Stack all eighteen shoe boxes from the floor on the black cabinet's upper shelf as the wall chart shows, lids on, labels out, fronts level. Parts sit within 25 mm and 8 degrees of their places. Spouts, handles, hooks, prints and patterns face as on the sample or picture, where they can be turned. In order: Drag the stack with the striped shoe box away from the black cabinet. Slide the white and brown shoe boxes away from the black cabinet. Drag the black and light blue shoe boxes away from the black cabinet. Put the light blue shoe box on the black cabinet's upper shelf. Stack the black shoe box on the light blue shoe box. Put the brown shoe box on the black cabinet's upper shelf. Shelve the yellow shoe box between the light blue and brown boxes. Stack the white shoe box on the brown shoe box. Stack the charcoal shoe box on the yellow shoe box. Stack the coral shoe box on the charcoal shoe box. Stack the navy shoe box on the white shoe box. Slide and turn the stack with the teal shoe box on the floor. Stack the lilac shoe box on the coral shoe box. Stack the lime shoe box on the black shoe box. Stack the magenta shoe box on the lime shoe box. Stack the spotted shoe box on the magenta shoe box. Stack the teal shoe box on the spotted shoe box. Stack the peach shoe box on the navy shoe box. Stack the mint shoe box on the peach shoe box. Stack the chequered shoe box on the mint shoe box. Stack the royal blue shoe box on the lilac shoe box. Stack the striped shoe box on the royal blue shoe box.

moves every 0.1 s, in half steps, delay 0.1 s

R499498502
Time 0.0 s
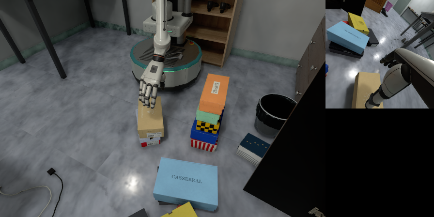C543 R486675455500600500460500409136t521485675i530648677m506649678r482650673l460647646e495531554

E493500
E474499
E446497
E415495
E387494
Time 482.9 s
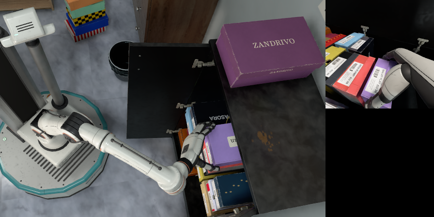C565 R590798340588546513485500599136t523483673i531654673m507653675r483659666l462647645e452777349

R514502503
R508502502
hold
hold
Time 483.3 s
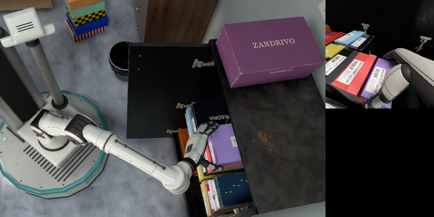C565 R594799340588546513485500599136t523483673i531654673m507653675r483659666l462647645e455780349

hold
R498496499501500498500
R498498499
R498502499
R497506501
R497508501
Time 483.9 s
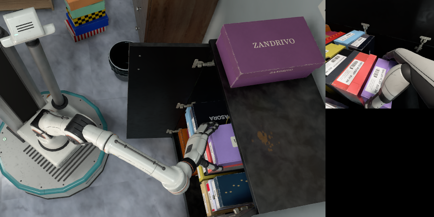C565 R594799340588546513485500599136t523483673i531654673m507653675r483659666l462647645e455780349

R497508501
R498508499
R498508499
R498498499
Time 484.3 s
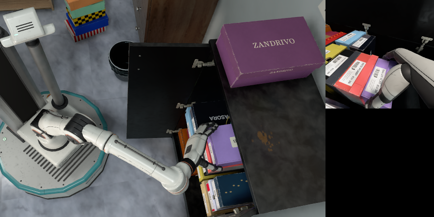C565 R593801340588545513486500599136t522483673i531654673m507653675r483659666l462648645e454779349

R498496499
hold
hold
Rt493526502l501503499
hold
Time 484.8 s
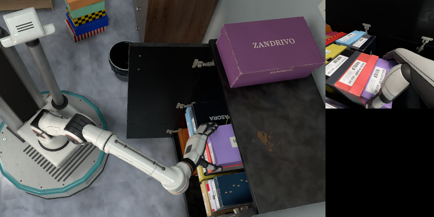C565 R593801340588546513486501599136t522483673i531654673m507653675r483659666l462647645e454779349

Rt493523503i498476507r502491503l501501499
Rt497510502i499487505m500496501r501495502
Rt500500499i500499500m500501500r500500501l500498501
Rt500500499i500499499m500501499r500501499
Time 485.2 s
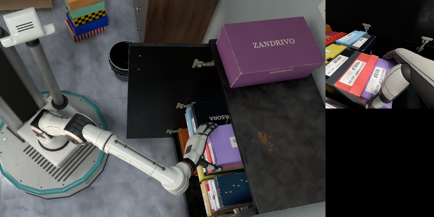C565 R593801340588546513486500599136t522482673i531656673m507653675r483660666l462649644e454779349

R498496499500500500500t500500499i500499499m500502498r500502498l500501500
Rt499499499i499501499m500502498r501502498l500504498
Rt499497498i499502498m500504497r501504497l501505497
R497498501t499490494i499510493m499510494r501505495l500512491
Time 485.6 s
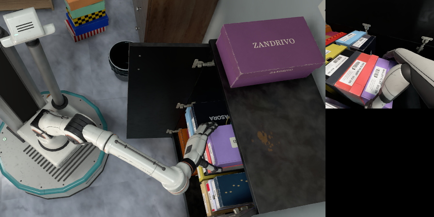C565 R593801340588546513486500599136t522479671i532658671m507656673r482662664l461651644e455779349

Rt504485491i499513490m499510494r499510492l500511492
Rt501490494i499507495r499507495l499507494
Rt498496497i499500500r499503499l499504496
R494498499r500498503
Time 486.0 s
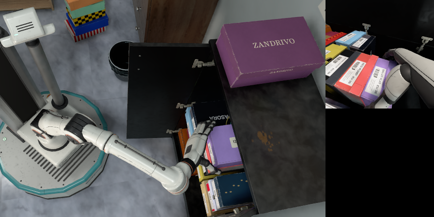C565 R593801340588546513486500599136t525468665i530669662m506667666r482672656l461661636e454779349

R490498497r500496504
R479496496i500500501l500501500
R470496493
R463494492
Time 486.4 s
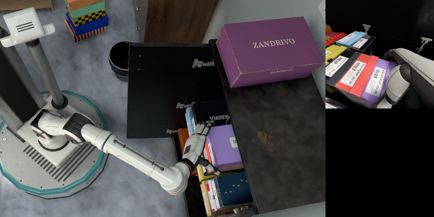C565 R591801340588546513486500599136t519466664i530667665m506667666r482669660l460665632e453778349

R463490494
R471480496
R488468498
R502458501
